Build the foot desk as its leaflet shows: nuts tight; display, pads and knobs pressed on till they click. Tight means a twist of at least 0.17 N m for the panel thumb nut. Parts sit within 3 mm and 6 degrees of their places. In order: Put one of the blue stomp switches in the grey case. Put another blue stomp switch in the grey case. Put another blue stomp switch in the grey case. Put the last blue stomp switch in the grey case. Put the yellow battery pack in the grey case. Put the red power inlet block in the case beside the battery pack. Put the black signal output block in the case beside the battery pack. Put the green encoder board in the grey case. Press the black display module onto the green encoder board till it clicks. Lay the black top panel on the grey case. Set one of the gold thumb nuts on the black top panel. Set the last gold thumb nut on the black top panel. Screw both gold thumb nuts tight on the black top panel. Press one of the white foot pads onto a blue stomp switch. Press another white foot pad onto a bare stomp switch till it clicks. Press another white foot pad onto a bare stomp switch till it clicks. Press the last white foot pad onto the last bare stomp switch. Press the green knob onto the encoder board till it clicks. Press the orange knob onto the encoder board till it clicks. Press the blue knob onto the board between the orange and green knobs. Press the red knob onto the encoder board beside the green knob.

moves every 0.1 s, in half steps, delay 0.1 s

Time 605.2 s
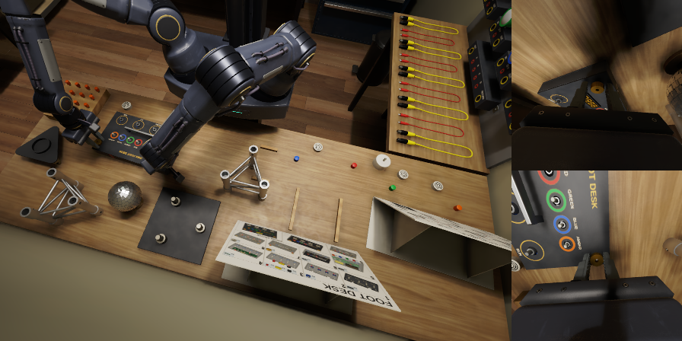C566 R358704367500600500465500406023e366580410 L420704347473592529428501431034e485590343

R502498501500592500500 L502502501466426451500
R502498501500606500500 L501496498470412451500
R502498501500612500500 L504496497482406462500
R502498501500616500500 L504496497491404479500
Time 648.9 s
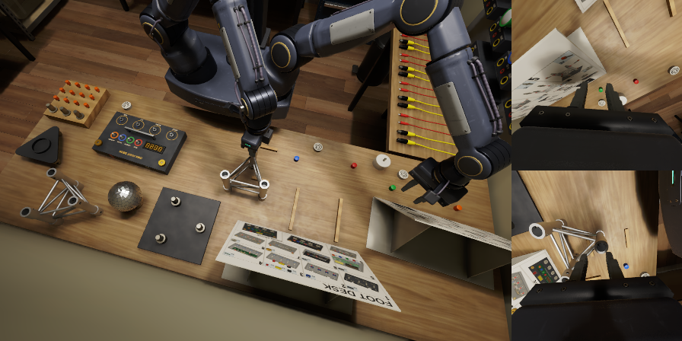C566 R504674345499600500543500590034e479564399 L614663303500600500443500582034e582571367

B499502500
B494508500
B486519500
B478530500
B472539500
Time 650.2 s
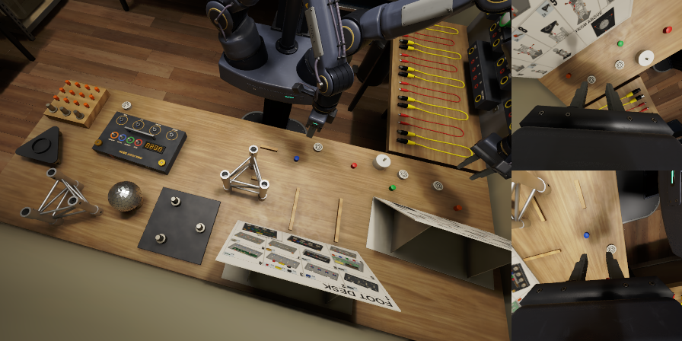C566 R557674365499600500542501591034e533564419 L667663323500600500443500582034e636571388

B483523500
B491513501
hold
hold
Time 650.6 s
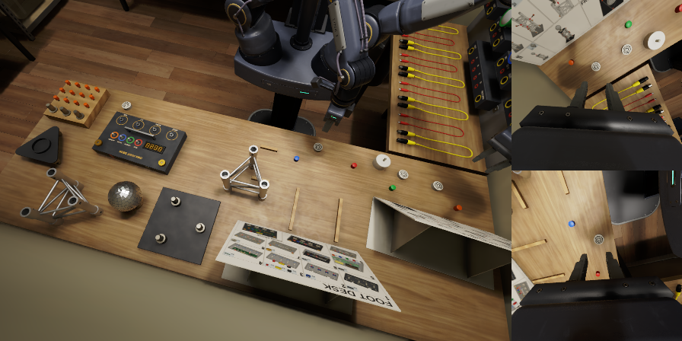C566 R566673369499600500542501591034e540563422 L676662327500600500443500582034e643571391

hold
hold
R501502503500500500522 L501502503500500500523
R501518503 L501518503
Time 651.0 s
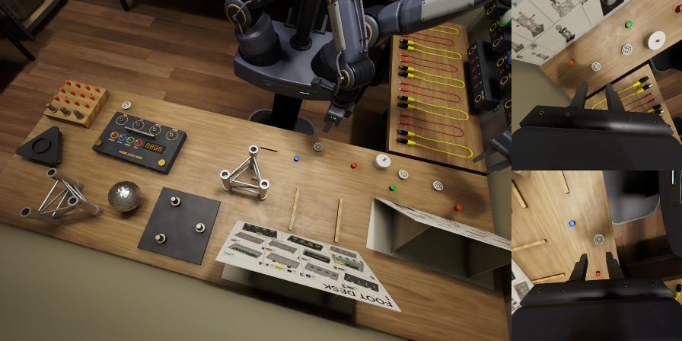C566 R566674368499600500542500591034e541564422 L676663326500600500443500582034e644571390

R501538503 L501538503
R504562505 L503562506
R506576506500498500500 L505580507
R506580506 L506592506500498500500
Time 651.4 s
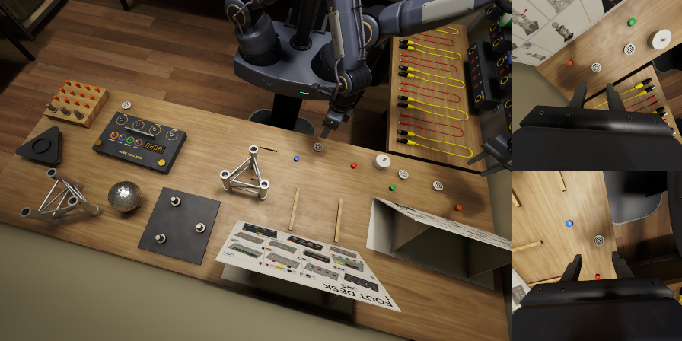C566 R567683368499600500542500591056e545570417 L676672327500600500443500582051e646576387

R506576506 L506594506
R504562505 L505588507
R503548504499498497500 L505580507
R501528503 L503562504
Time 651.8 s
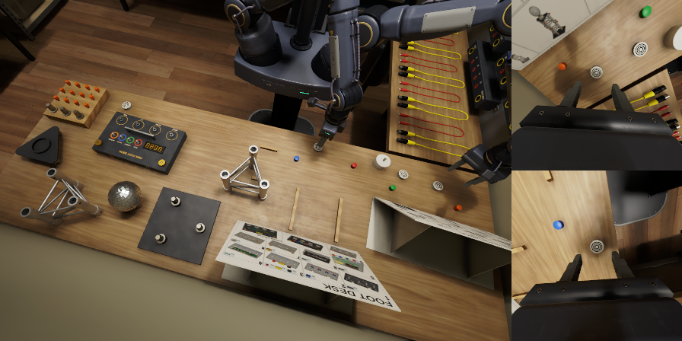C566 R568698369499600500541500591056e549578412 L678692328500600501442499581057e651586382

R501516503 L501546503
L501528503
L500516504498498499500
hold
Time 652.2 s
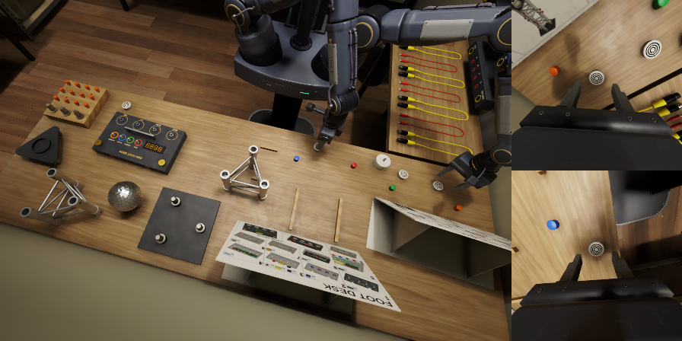C566 R569701369500600500541500591056e549579411 L679701328500600500442500581057e652590381

hold
hold
hold
hold
R496522503 L499520502
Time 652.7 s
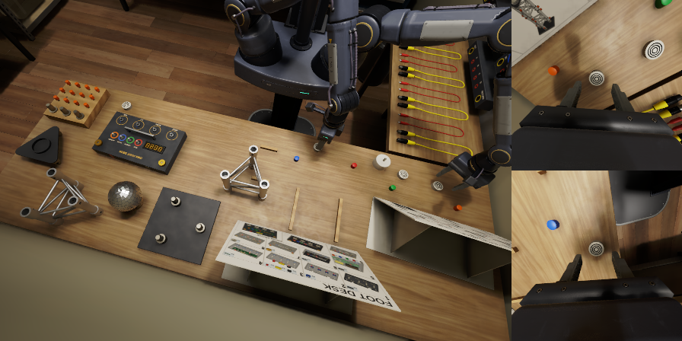C566 R569701369500600500541500591056e549579411 L678701328500600500441500581057e652590381

R497546501 L500542500500502500500
R497554501 L499552502
R499548502497500501500 L499546502
R499532502 L499532502
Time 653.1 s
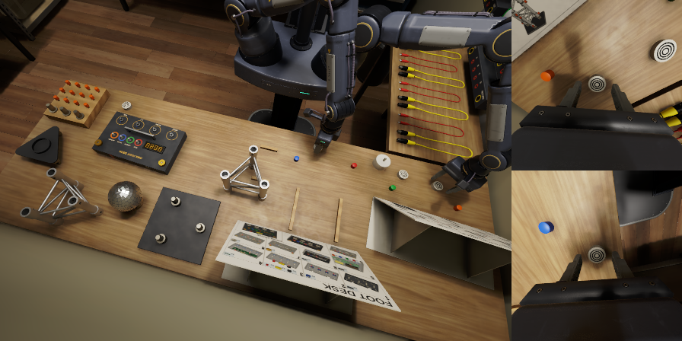C566 R568711369500600500541500591056e552586407 L679711328500600500442500581057e654597378

R498520503 L499518502
R499508502 L496508503
hold
R499498502
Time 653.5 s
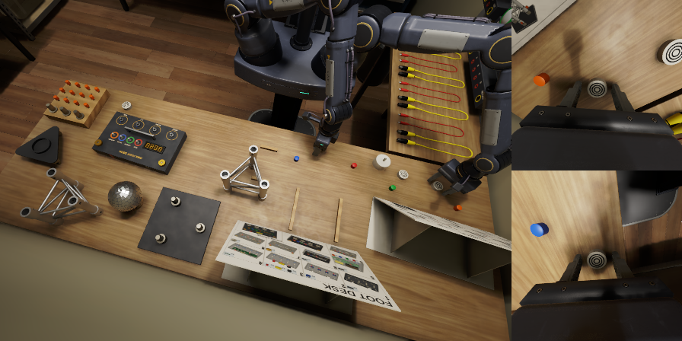C566 R568714369500600499541501591056e553588406 L678714328500600500442500581057e654599377

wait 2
R499498502500500500460 L499496502500500500460
R499498502500500500460 L499496502500500500460
R499498502500500500460 L499498502500500500460
L499498502
R499500502500500500460 L499498502500500500460
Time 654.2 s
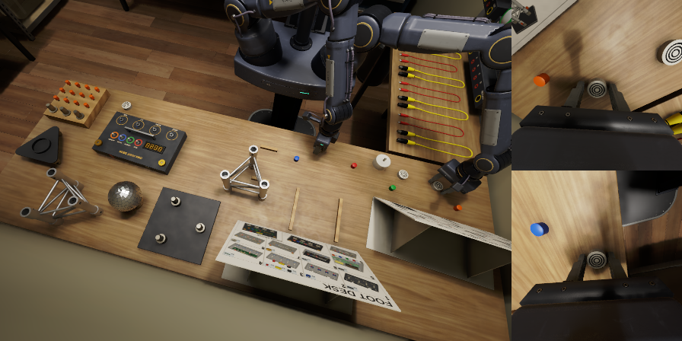C566 R568714369499600500541501591035e553588406 L678714328500600500442500581035e654599377

L499498502500500500465
hold
hold
R496486503 L496484503
R492464502 L491462504
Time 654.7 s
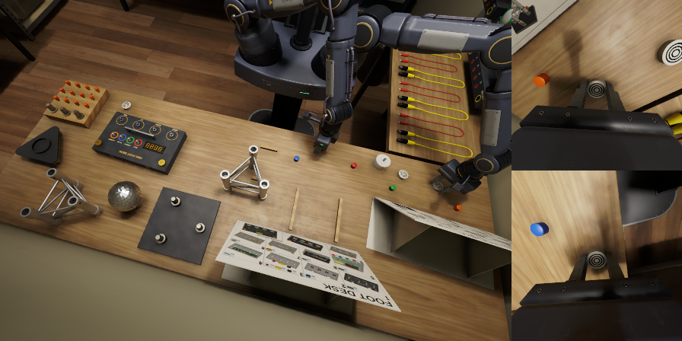C566 R568713369499600500541501591034e553587407 L678713328500600500442500581035e654598377

R471446507 L470444508
R439440511 L438442516500498500500
R411448516 L410448521
R392460520500498500500 L395454524500498500500
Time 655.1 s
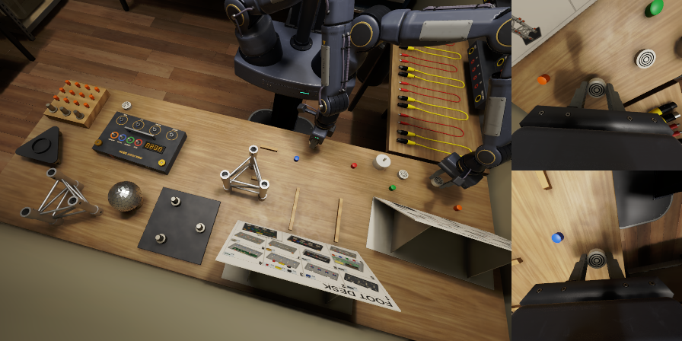C566 R557702371500600499541501591034e544576409 L667702330500600500441500581035e648586380

R381472520 L388456524
R377484523502496501500 L385456525
R377492523 L387458526502498501500
R377496523500498500500 L384460527
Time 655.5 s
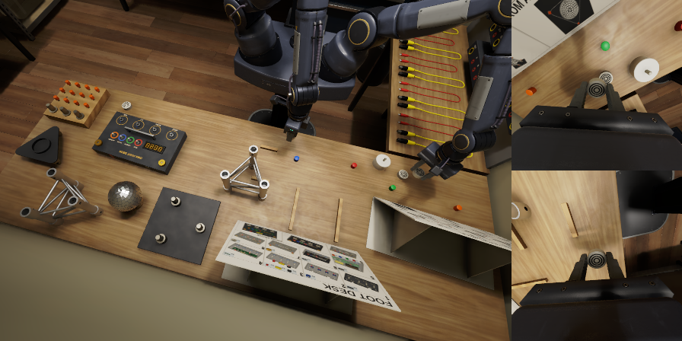C566 R536698374500600500539500592034e533569406 L647695334500600500441500580035e640575381

R380496522500498500500 L387460526500498500500
R380496522 L387458526499498502500
R377494523499498502500 L387458526
R378494521500498500500 L387460526500498500500
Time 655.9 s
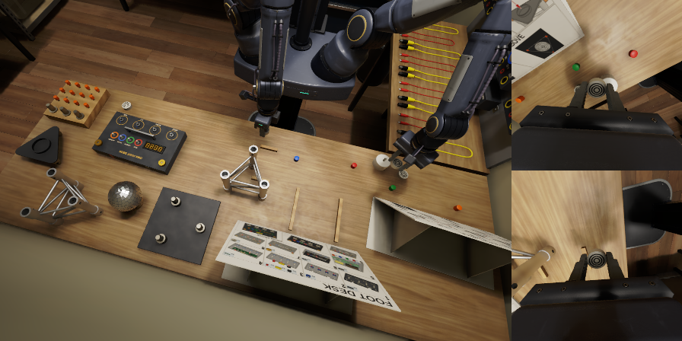C566 R508698379500600500537500593034e509563400 L621686340500600500439500579035e627563385

R378496521500498500500e390492496 L384460527500498500500
R377496523500498500500e391494503 L382458526
R380496522499496502500e399496512 L392462524502498501500e471482511
R378494521e402498519 L400464522e475486507
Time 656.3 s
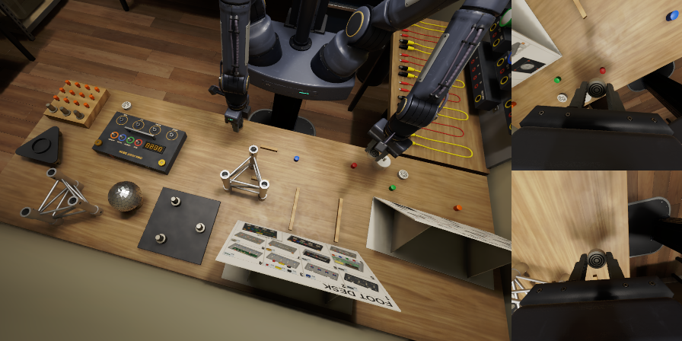C566 R483697383500600499535501594034e486562401 L598678345500600500438500579035e619557389

R380496522500498500500 L416470519
R378496521500498500500 L431476516
R376496520 L452482512
R380494522502498501500 L473490508
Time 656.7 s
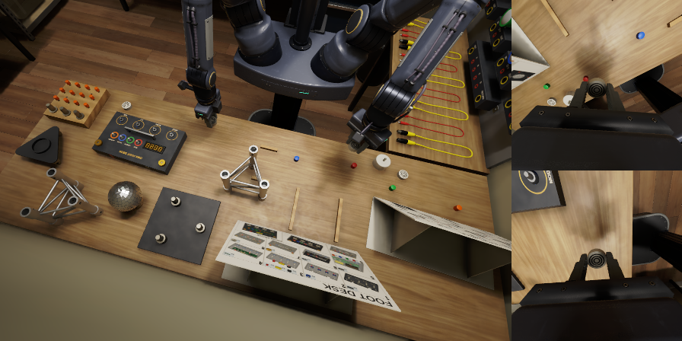C566 R457696388500600499534501594034e466562408 L583673348500600500438500578035e615555389

R384494522 L488494505
R392496520499498502500 L495498504
R411496516499498502500 L499498502
R429496513
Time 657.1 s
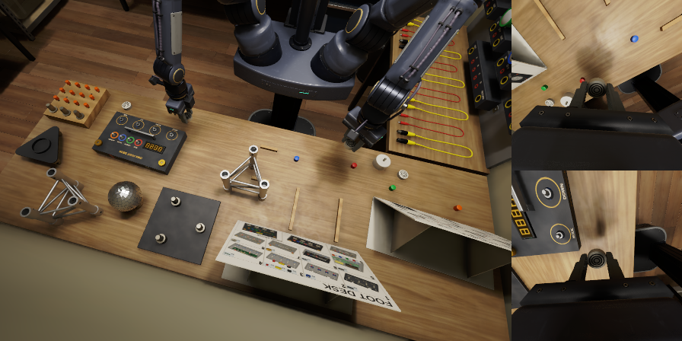C566 R435695392500600500533500595034e454564416 L581672349500600500438500578035e614555390

R451498509500498500500
R472498505
R486498504
hold
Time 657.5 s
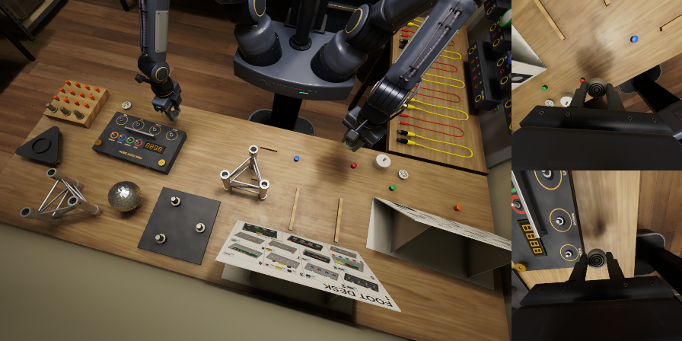C566 R428695393500600500532500595034e450565418 L581672349500600500438500578035e614555390

hold
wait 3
R504498500 L503500502
hold
L503500502
